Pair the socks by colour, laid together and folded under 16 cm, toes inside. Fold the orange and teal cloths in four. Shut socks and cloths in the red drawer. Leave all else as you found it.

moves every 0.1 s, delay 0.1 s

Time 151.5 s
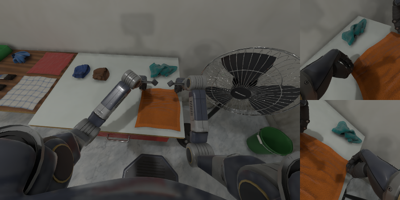C557 R543639356495600501498499600000t515541624i521555625m504555625r487554622l472556610e551624261 L490639360505600500484501401000t516453621i521445625m504444625r487448621l472446609e431616282 E505557

R499503504t500480500i500518500m500517500r500519500 L501510506
R499504504m500512500r500511499 L501511507
R499505505r500506499l501505499 L501511507
R499505506 L501508506
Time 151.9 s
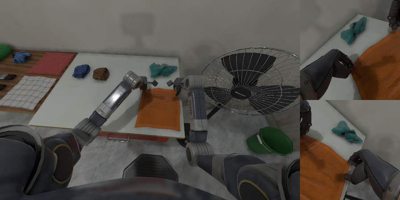C557 R542640358495600500498500600040t515519624i521575626m504574625r487575622l472576610e551623262 L491644363505600500484501401000t516453621i521445625m504444624r487448621l472446609e432616282 E505557

R499505506 L500506505
R499505505 L500503503t501500500i500502499m501498500r500495501l499495501
R499505505 L501500501t500515503i500490501m500489501r500485501l499486501
R499505505 L501499500t499526503i500482501m500487500r500481501l500481500
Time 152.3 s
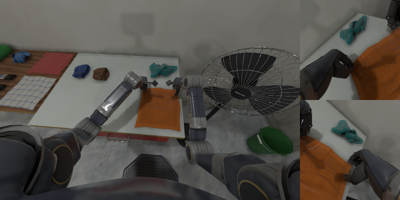C557 R542643361495600500498499600042t515518624i521575626m504575626r487576622l472578609e551623263 L491646365505600500484501401000t516454621i521444625m504443625r487445622l472443610e432615283 E505557

R499504504 L501499500t499525502i500482500m500484500r501487499
R499502502 L501498501i500489500r500491499l501492499
R500501501 Lr500493499l501494499
R500500500 L500498500r500495500
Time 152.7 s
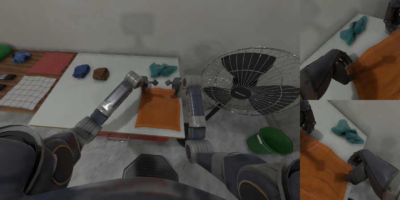C557 R542645363495600500498499600042t515518624i521575626m504575626r487576622l472578609e551622264 L491645366505600500484501401040t515480624i521425625m504426625r488428621l472426610e432615284 E505557

hold
L501498500
hold
hold
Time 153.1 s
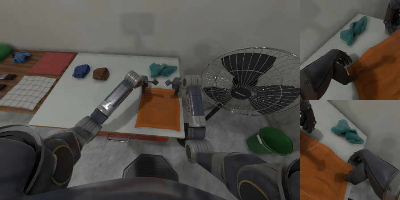C557 R542645363495600501498499600042t515518624i521575626m504575626r487576622l472578609e551622264 L491645366505600500484501401042t515481624i521425626m504425625r488424621l473422609e432614284 E505557

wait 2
R500501498 L499500497
R499503497 L499502495
R499504497 L499504493
R499504497 L499505493
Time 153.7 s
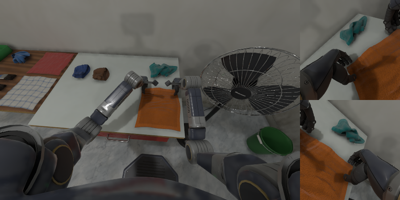C557 R541646362495600500498499600042t515518624i521575626m504575626r487576622l472578609e551623264 L491646365505600500484501401042t515482624i521425626m504425625r488424621l473422609e432615283 E505557

R500505498 L500505496
R500506499 L500505498
R500506499 L500506499
R500506499 L500506499
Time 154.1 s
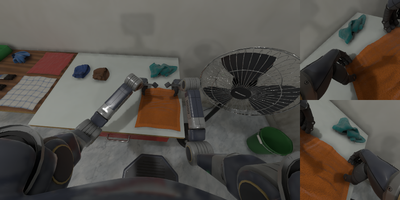C557 R541648362495600501498499600042t515518624i521575626m504575626r487576622l472578609e551623262 L491648364505600500484501401042t515482624i521425626m504425625r488424621l473422609e432616281 E505557

R500505499 L500505499
R500504499 L500504499m500500501
hold
R500504499
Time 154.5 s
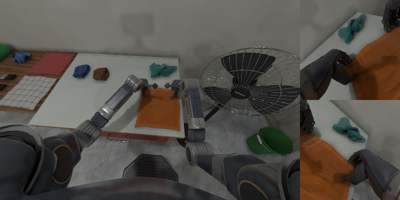C557 R541649363495600501498499600042t515518624i521575625m504575625r487576622l472578609e551623263 L491649365505600501484502401042t515481624i521425625m504425625r488424621l473422609e433617281 E505557

Lm500499501
Ri500501500 Lt501500501
Ri499500500r500497500l500497500 Lt501498501i500502500m500501501r500502500l500502500
R500504498t501507500i500496500m500499500r500494500l500493500 Lt501494500i500504500m500502500r500507500l500507500
R500504497t501513498i500493499m500497499 L500504497t501487498i499507499m500504499
R500504496t501518497i500491498m500495499r500496500 L499504496t501481496i499510498m500506499r500506500l500506500
R500504495t501515496i500492498m500495499r500497500l500497500 L499503496t501484496i500509498m500506499r500504500l500504500
